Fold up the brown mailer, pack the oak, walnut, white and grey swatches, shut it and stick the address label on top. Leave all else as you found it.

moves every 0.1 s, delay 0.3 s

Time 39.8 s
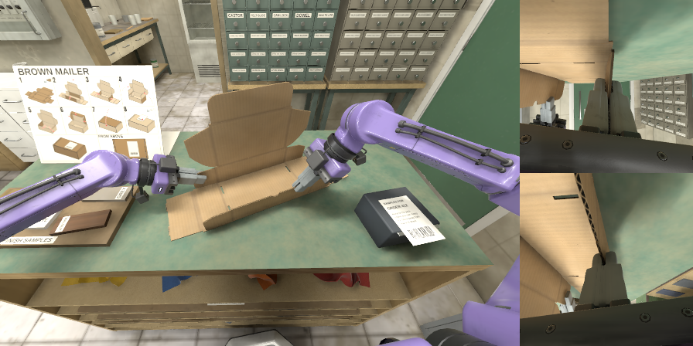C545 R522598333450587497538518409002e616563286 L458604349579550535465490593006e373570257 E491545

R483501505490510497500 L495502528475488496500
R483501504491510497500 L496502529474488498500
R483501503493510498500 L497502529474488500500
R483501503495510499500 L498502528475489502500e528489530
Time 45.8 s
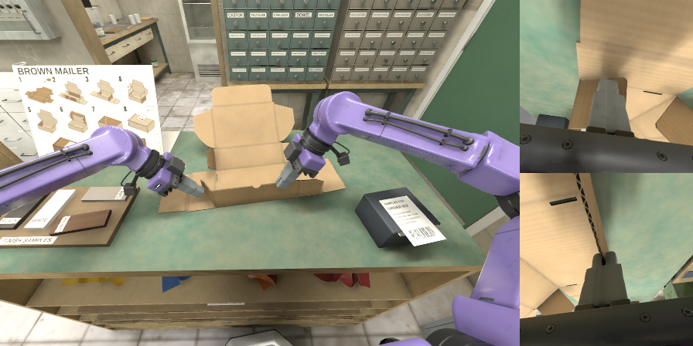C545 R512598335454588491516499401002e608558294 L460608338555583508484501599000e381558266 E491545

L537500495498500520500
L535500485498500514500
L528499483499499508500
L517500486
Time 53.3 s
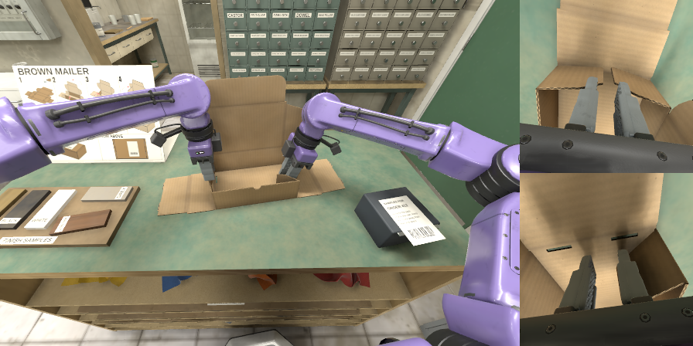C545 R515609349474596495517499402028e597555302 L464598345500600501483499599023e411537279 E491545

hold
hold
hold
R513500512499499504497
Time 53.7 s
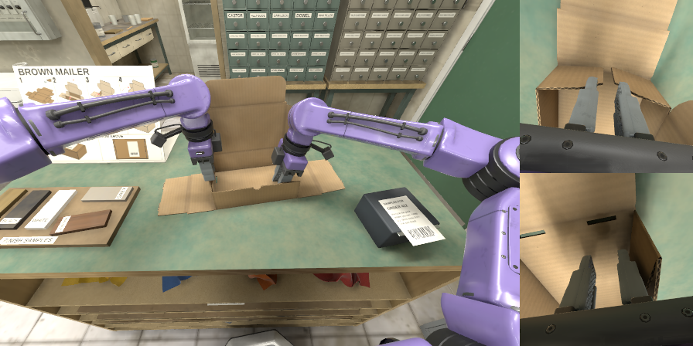C545 R512609345476597496517500401028e595554302 L464598345500600501483499599023e411537279 E491545

R528500523498498509487
R546499525497498518500
R556498520496500524494
R558496520499503528500
R556494527503506527497e539531468
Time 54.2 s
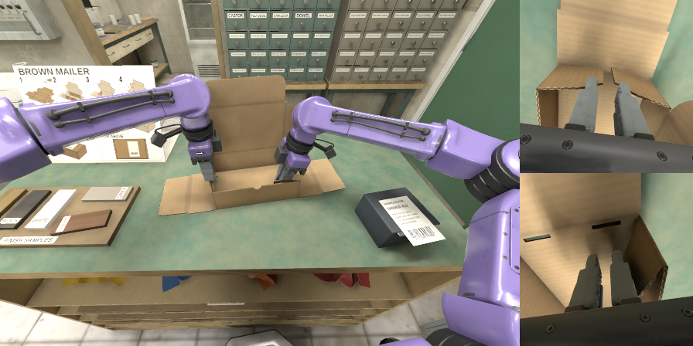C545 R517609349471596494518500402015e601557300 L464598345500600501483499599023e412537280 E491545

R552494539507508525500
R547493548510510522495
R534494556510510518500
R519496559508508512500
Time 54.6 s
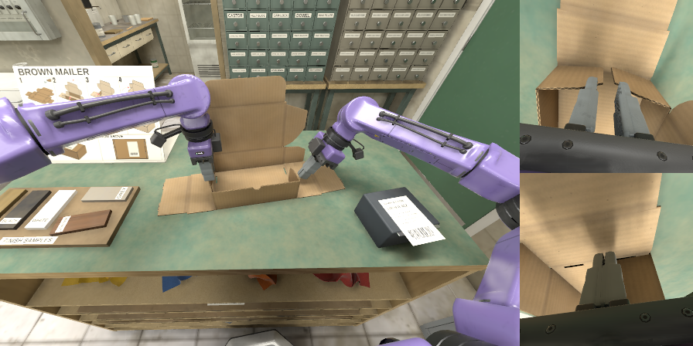C545 R534607356444583495514504401001e614567289 L464598345500600501483499599023e411537279 E491545

R501498559505505507500
R486499553
R472500535
R464500515
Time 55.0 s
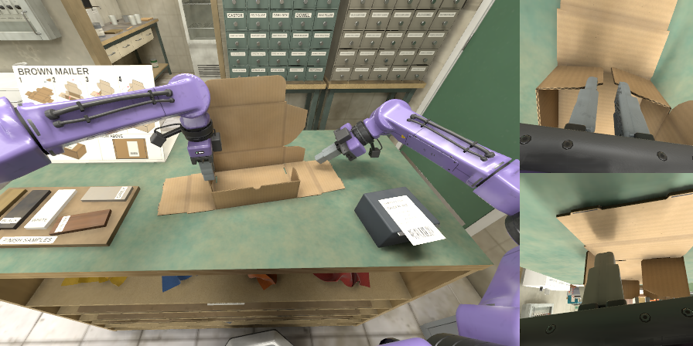C545 R546605374429570509503516401000e613570292 L464598345500600501483499599023e411537279 E491545

R465501496e494499505
R472500484500500499500e504502497
R485501473498498499500e512502490
R494502465496496497500
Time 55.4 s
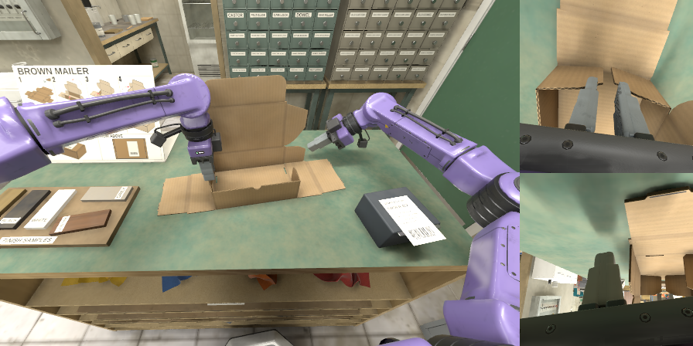C545 R538605384428569511501517401000e605569299 L464598345500600501483499599023e411537279 E491545

R495505461494494492500
R489506460493492487500
R480507465493492482500
R473508471495493478500
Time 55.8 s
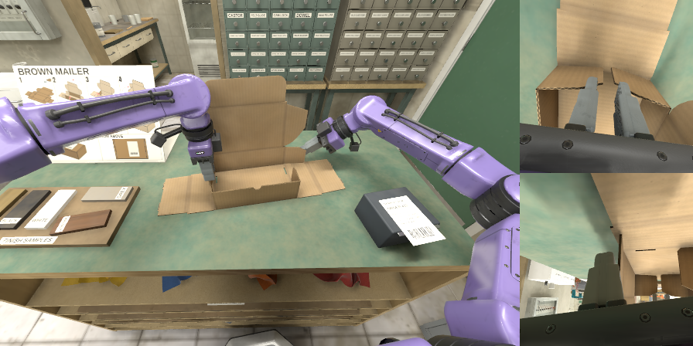C545 R533605376429570508503515401000e609569295 L464598345500600501483499599023e411537279 E491545

R468508479498495476500
R464507485501498475500
R462505493508501476500
R461503500515505479500e468476514
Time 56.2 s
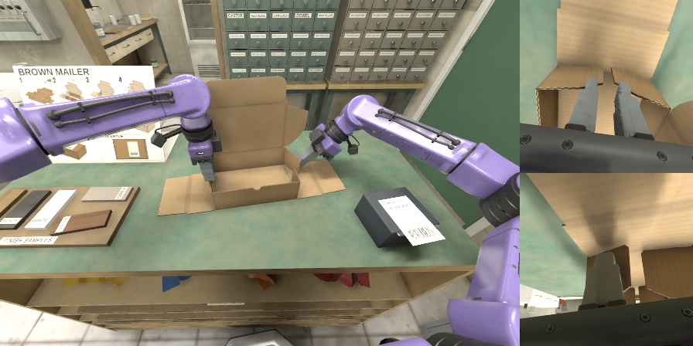C545 R527608364444583498514506401000e605563298 L464599345500600501483499599023e411537280 E491545

R463502510523507486500
R467501517526508493500
R477500516521505499500
R489500509511502501500
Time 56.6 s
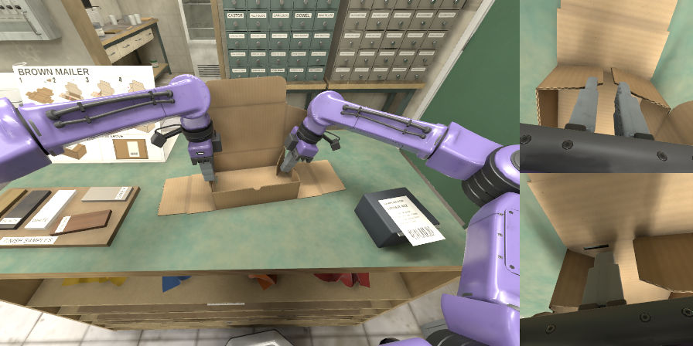C545 R515609362468594507514512402000e594555303 L464598345500600501483499599023e411537279 E491545

R508500497496498502500
R524500488484496503500
R540499488478494508500
R548497494479494514500
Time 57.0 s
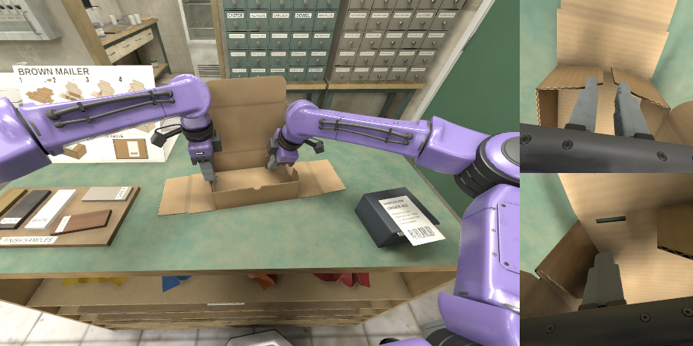C545 R508609366472592528510532406000e593553303 L464598345500600501483499599023e411537279 E491545

R549494501481498517500e531523485
R544490504484504514510e524518487
R530482502485516504508
R515475499486527492512
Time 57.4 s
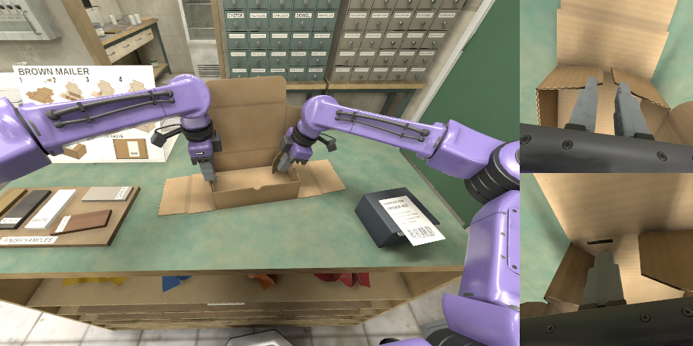C545 R520609362463593506513512402000e601558299 L464598345500600501483499599023e411537279 E491545

R503469497486534483500
R498468495486538479507
R497471495487540480500
R496476494489541482510
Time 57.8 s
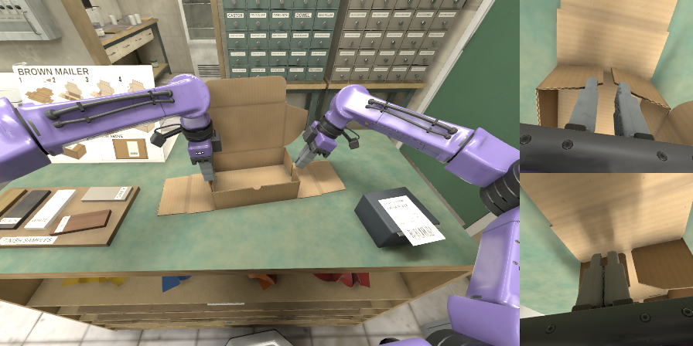C545 R529603363459591499495496400012e602555298 L464598345500600501483499599023e411537279 E491545

R494486493493543486500e477470497
R492493492496544489511e483474494
R490500491499545491500e485477493
R490501491500546492510e483475492
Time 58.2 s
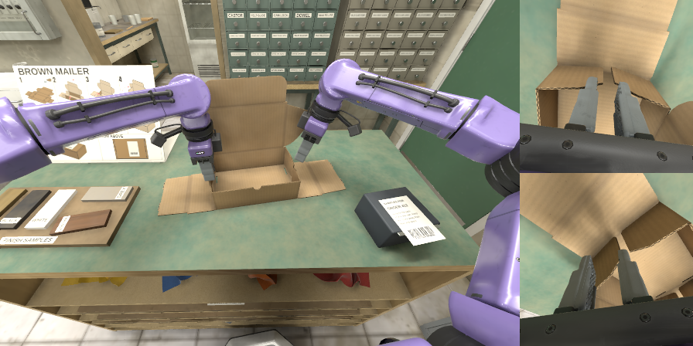C545 R528593361479598499451488414029e593542298 L464598345500600501483499599023e411537279 E491545

R490502490500546492500e479474491
R491501491500544492500e477475492
R493501494500532494500
hold
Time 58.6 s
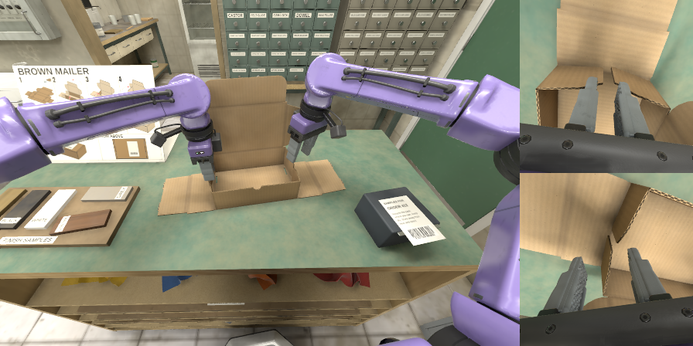C545 R525593358491599505414494449050e588535295 L464598345500600501483499599023e411537279 E491545

hold
hold
hold
hold
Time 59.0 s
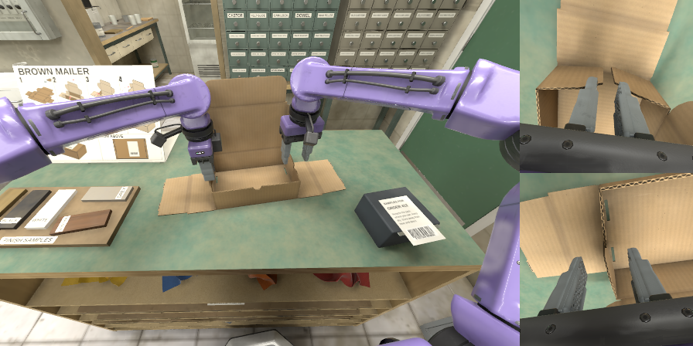C545 R523593356499600506402500482050e583530294 L464598345500600501483499599023e411537280 E491545

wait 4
R501516501500501500500
R502530501500501500493
R502542500500501500500
R500542500501501501476
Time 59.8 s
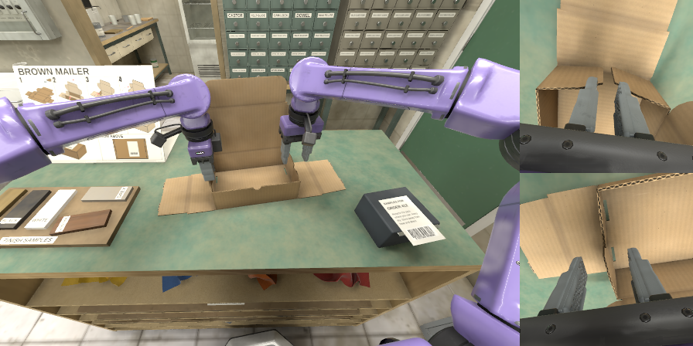C545 R523593356499600506402500482050e583530294 L464598345500600501483499599023e411537279 E491545

R498538500e502512509
R496533501501501501469e500512509
R497527502e499511509
R498521502500500500500
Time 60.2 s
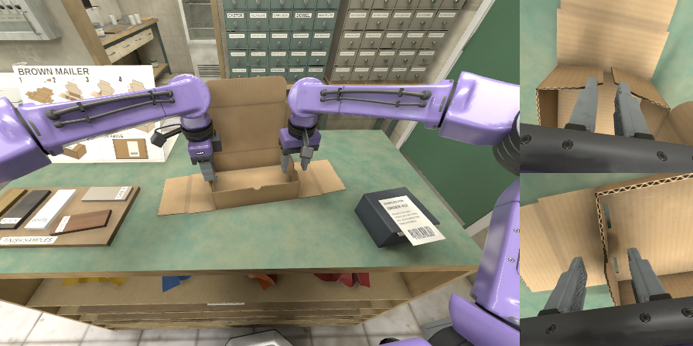C545 R523605355499600507402500483030e584533296 L464598345500600501483499599023e411537279 E491545

R499513501
hold
R500506501500500500486
hold
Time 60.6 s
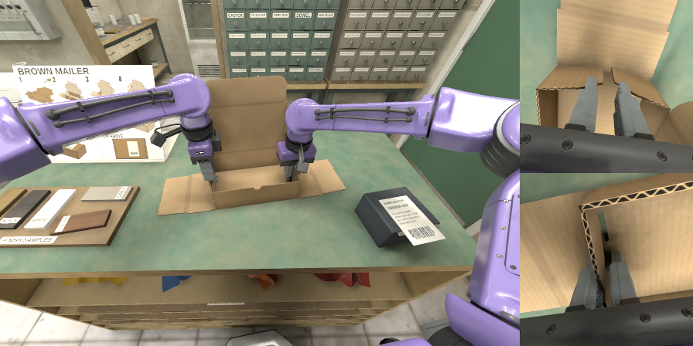C545 R522613356499600507401500483014e584536298 L464598345500600501483499599023e411537279 E491545

hold
hold
hold
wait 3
L501499499
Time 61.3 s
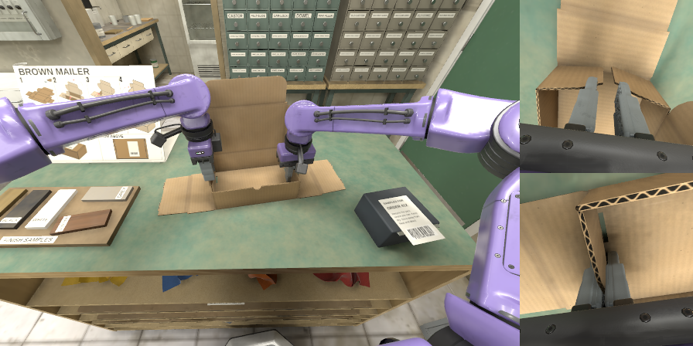C545 R522613356498600508401500483006e584536299 L464598345500600501483499599023e411537280 E491545

L499490499499498499494
L491483499498492495500
L479479499498483491492e478497486
L466479499498473486500e464500479
L458482499498467482492
L456484500497463479500
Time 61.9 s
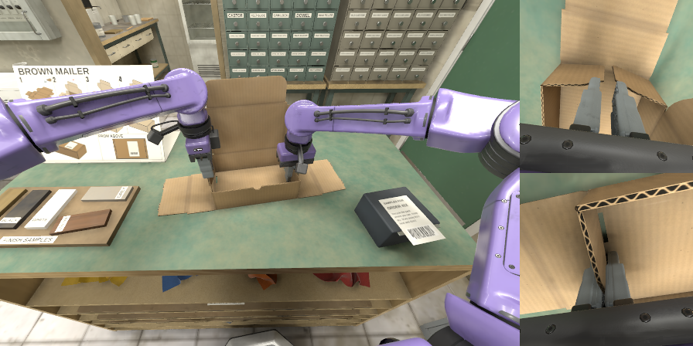C545 R522613356498600508401500483006e583536298 L462594344504600500476501597008e409536278 E491545

L457488500496463478500
L461493501495463477500
L464499502495464476500
L467503503494464475500
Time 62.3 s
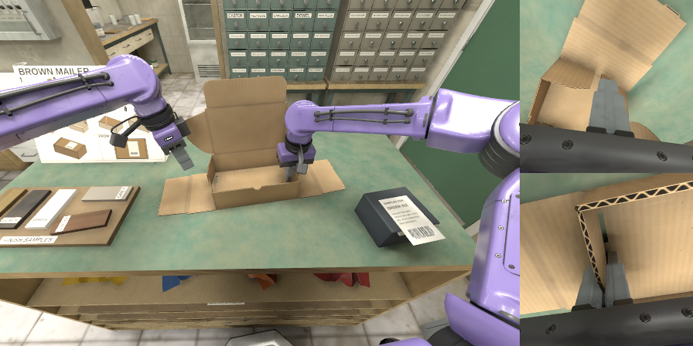C545 R522613356498600508401500483006e584536299 L448588344525597503442512581000e395537268 E491545

L469505503494465475500e464524470
L469506503494465475500
R500506501499500501500 L469506504494465475500
R500506501498500507500 L468506504494465474500
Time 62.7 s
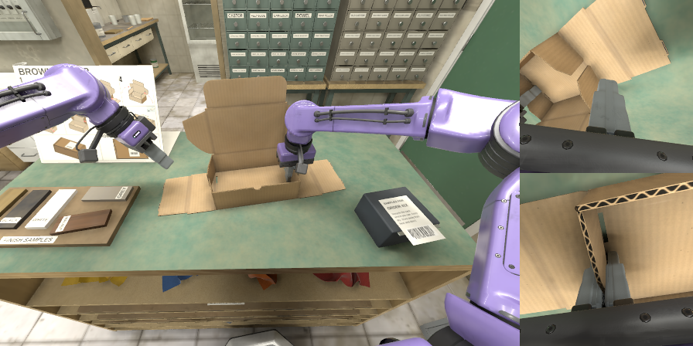C545 R522613356498600508401500483006e584536299 L437588344547587513421535551000e383543258 E491545

R500505501497500514500 L468505505494465474500
R500504501496500520500 L467506505494465474500
R500504501496500522500 L469505505494467476500
R500504501495500523500e535528495 L477504504496476482500
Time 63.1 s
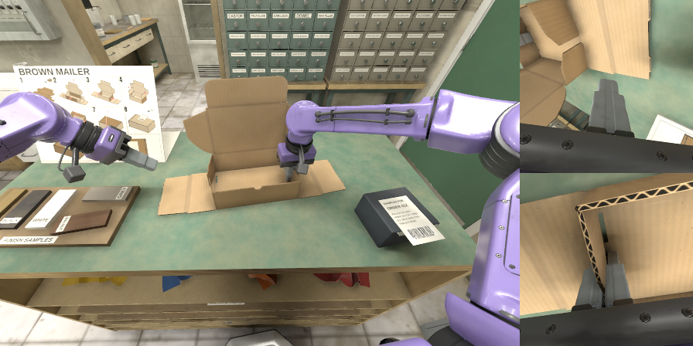C545 R522613356493600507402494483006e587537298 L427590345562573530422560516000e373551247 E491545

R500503501496501522500e532528495 L487502502
R500504501497501517500
R500504501498501510500
L500501501
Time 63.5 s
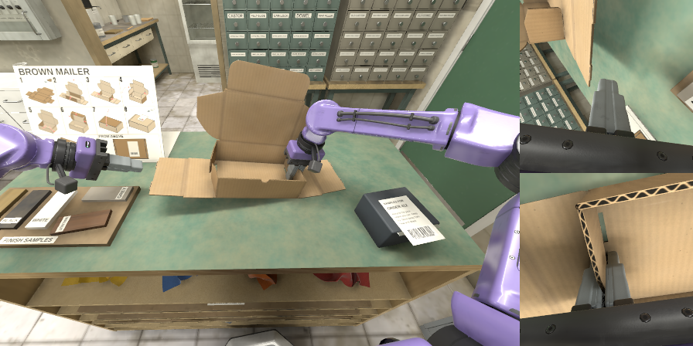C545 R523613356470595502406471483007e597545297 L418591346566560546437577490000e368558238 E491545

hold
hold
hold
hold
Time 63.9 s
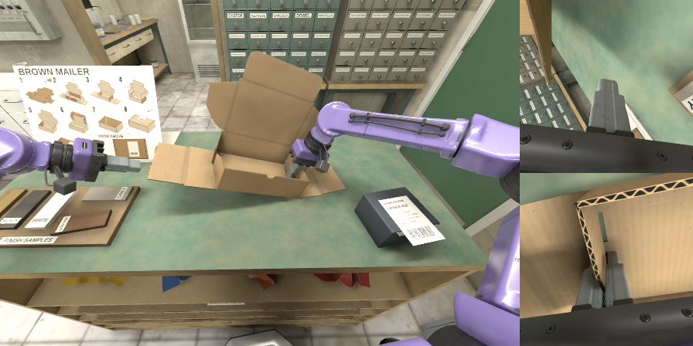C545 R523613356463593501408463484006e600547296 L418591346566560546437577490000e368559238 E491545

hold
L501501502
hold
hold
L500501502
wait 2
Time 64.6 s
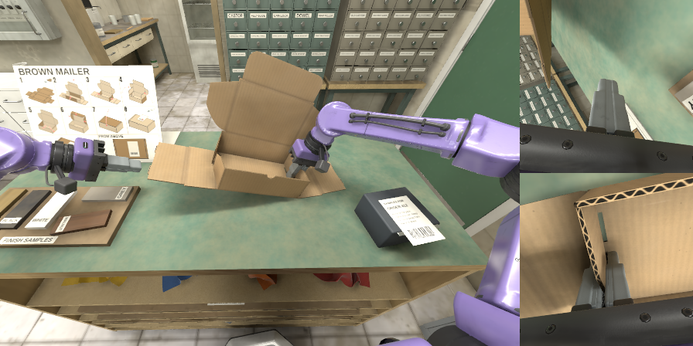C545 R522613356463593501408463484006e600547296 L418591346566560546437577490000e368558238 E491545

hold
L516501504
L532500507499500501500
L547500509e509486518
L551500510e511485521
L552500510e512485521
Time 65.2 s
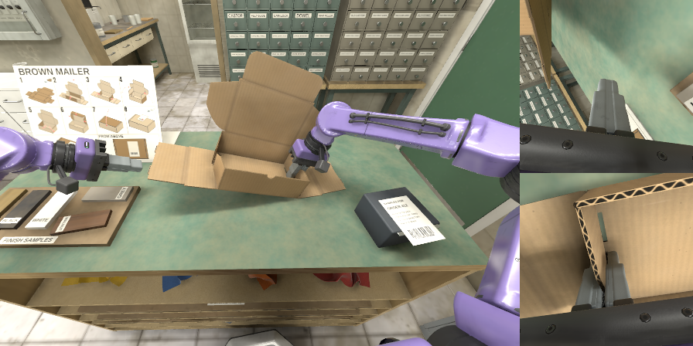C545 R523613356463593501408463484006e600547296 L422591347566560546437577490000e369557240 E491545

L549498510500499500500e514482522
L540489508e513482517
L528479506
L520471504500500501500
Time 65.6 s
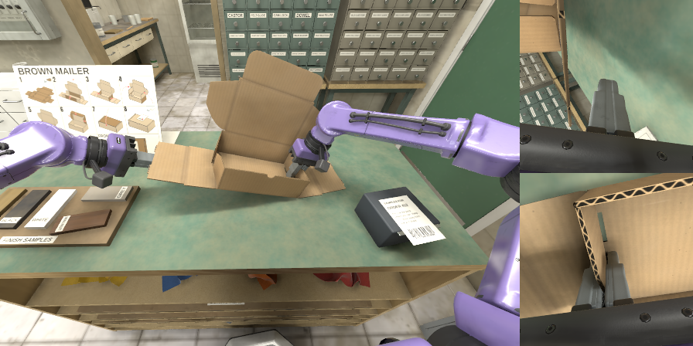C545 R523613356463593501408463484006e600547296 L438591350565561546436576489000e373551247 E491545

L518470504499500502500
R499505501500500499500 L520474504499500503500
R499505501500500498500 L520481505499500504500
R500505501501500493500 L516493504499500505500
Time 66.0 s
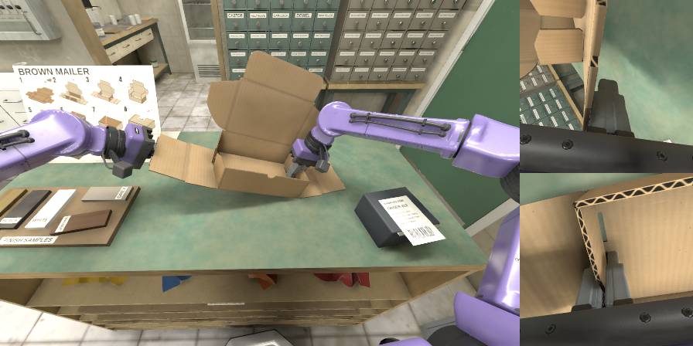C545 R523613356462593501409463484006e600547296 L447583351564562546436576489000e377546250 E491545

R500506501502500489500 L510505503499500505500
R500506501503500484500 L509515503499500504500
R500507501503500482500 L511520503
R500508501503500481500 L513521504
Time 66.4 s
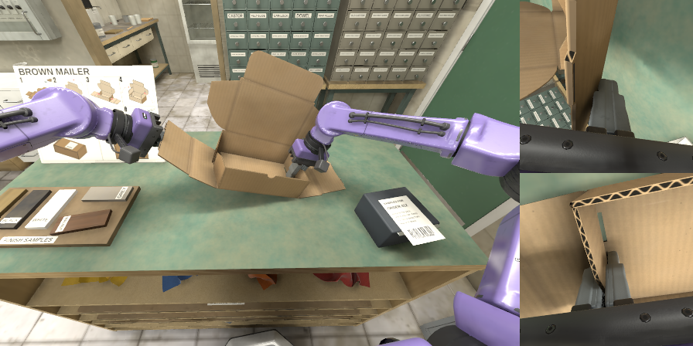C545 R522613356466594502407466484007e599546296 L451579352561565545432572488000e381540252 E491545

R500508501502500482500 L514519504500500501500
R501508501502500482500 L519517504
R501508501502500483500e473489506 L525516505
R501508501501500488500 L522512505
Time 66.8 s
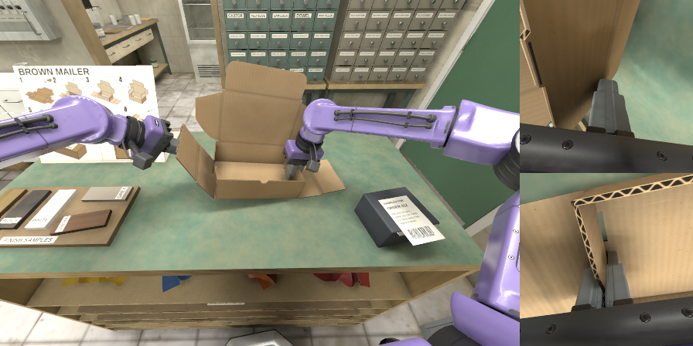C545 R522613356483598505403484483007e591540298 L455585353559567545430570487000e383539255 E491545

L517508505501499500530
L510508503501498502500
R502508501 L508510503502498504540
L510513503501498509537e517485506
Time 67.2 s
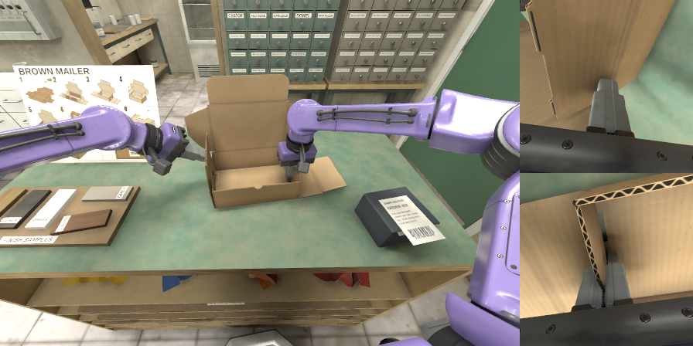C545 R522613356497600507401498483007e585536298 L462589354559567545430570487015e387538259 E491545

L514513504501498512522
L516512504500498516500
L516511504499498519493
L513511503499498522500
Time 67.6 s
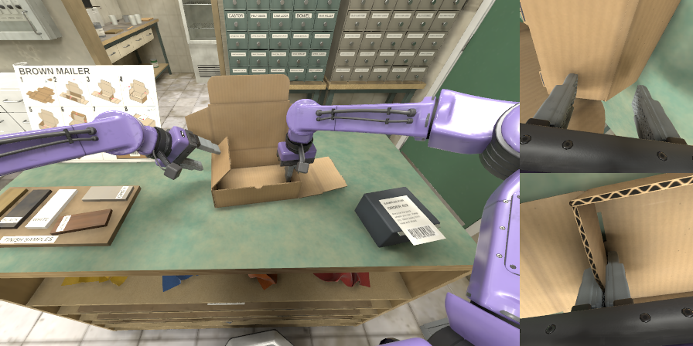C545 R522613356497600507401499483007e585536299 L465592355552570548425565487076e392534261 E491545

L510511503498498525493
L506510503498498526500
L503511502498499526496
L500513502498499524500
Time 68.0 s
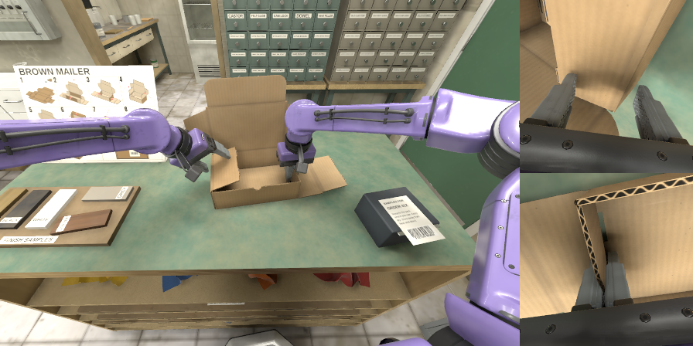C545 R522613356498600507401500483006e584536299 L469595355535580548413547485062e406523263 E491545

L498516501499499522500
L497514501499499516500e529496504
Le515499502
hold
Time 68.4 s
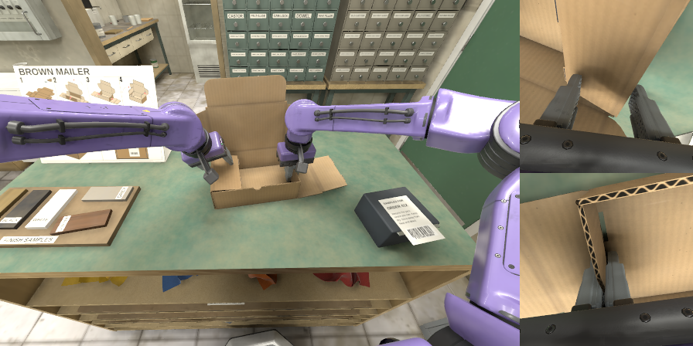C545 R522613356498600507401500483006e584536299 L469599355511588547404521483058e423518264 E491545

hold
L499502502
hold
L498506503501500502500
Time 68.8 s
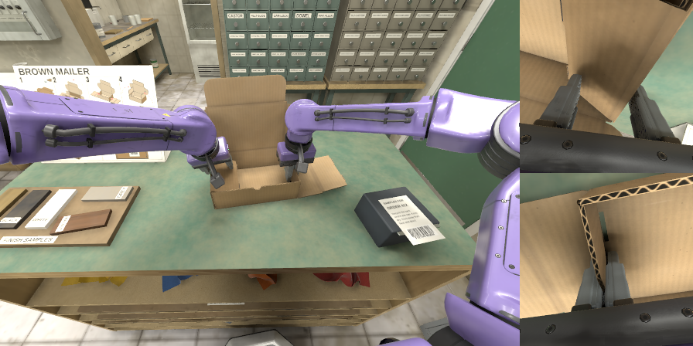C545 R522613356498600507401500483006e584536299 L469600355504588547402513482058e427517265 E491545

L496513505503500507500
L495520506504500512484
L495525506505500518500
L494522504504500521482
L492515502501500522500
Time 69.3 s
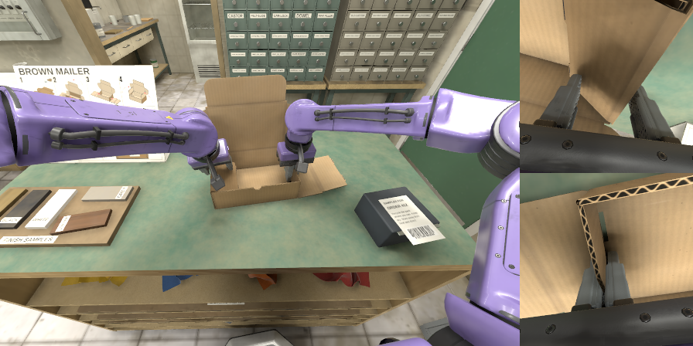C545 R522613356498600507401500483006e584536299 L468603356499587549402509483058e431517265 E491545

L491507501499500517500
L492501501
L494500501499500502490
L493500501500500498490
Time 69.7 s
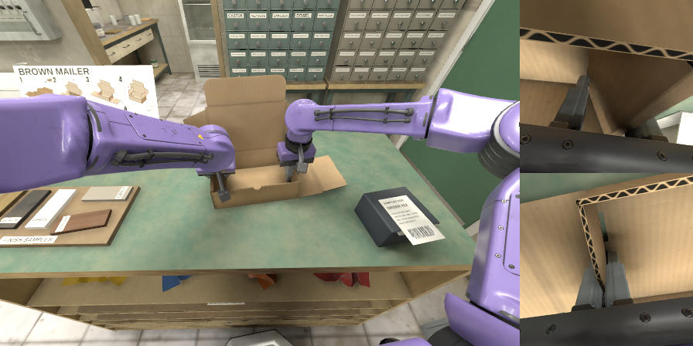C545 R522613356498600507401500483006e584536299 L466608356480583551402487483041e445517265 E491545

R500508500500500499500 L494502501500499496490
L495501501501499496490
L495501501501499497490
L497501501500499500490
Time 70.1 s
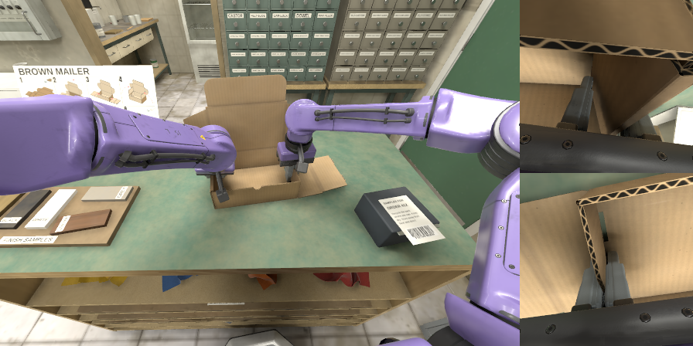C545 R522613356498600508401500483006e584536299 L464608356481584552402488484029e444517265 E491545

L498501502
hold
L499501502500500501492
hold
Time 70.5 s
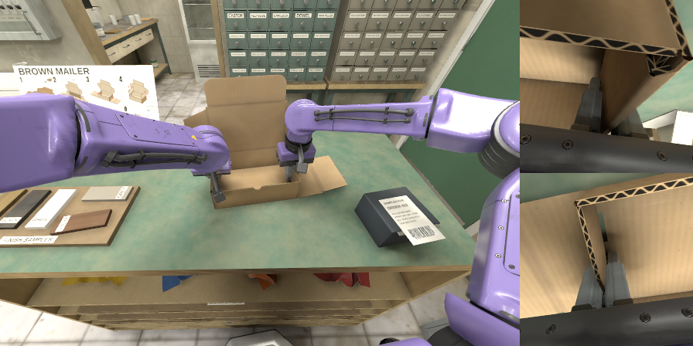C545 R522613356499600508401500483006e584536299 L463608356484584552402492483017e442516264 E491545

R501508501
hold
hold
L499502501499499502504
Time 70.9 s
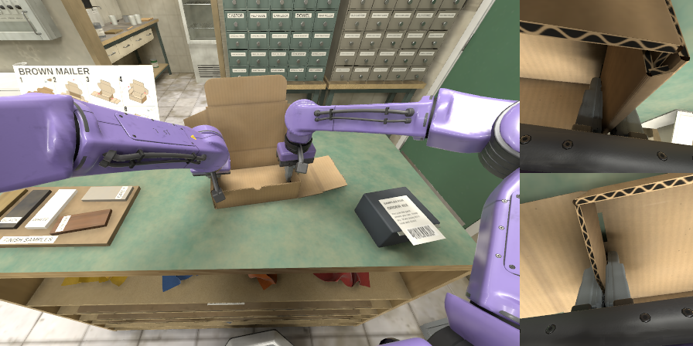C545 R522613356498600508401500483006e584536299 L463608356485584553402493483015e442516264 E491545

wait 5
L500504502
L499508502
L499511502
L499513502
L499514502
L499513502500499502510e506504504
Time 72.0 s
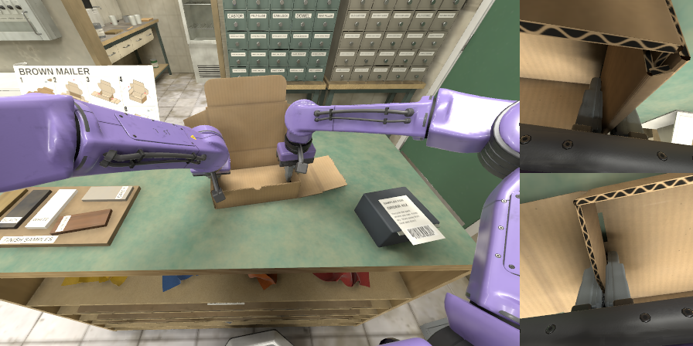C545 R522613357499600508401500483006e584536299 L463608356485584552402493483015e442516265 E491545

L500509502500499499503e500502503
L502501504502499495500
L502499504
hold
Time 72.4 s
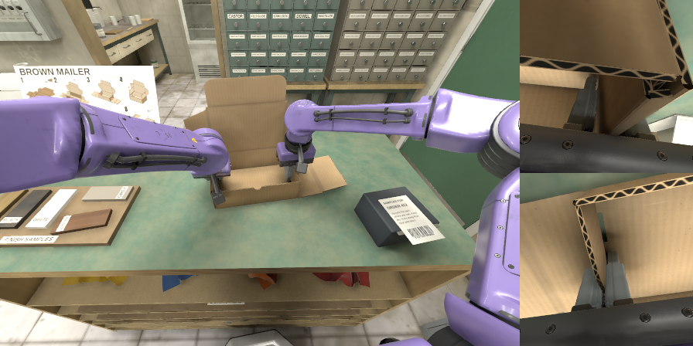C545 R522613356498600508401500483006e584536299 L463610356485584552402493483018e442517265 E491545

hold
hold
hold
hold
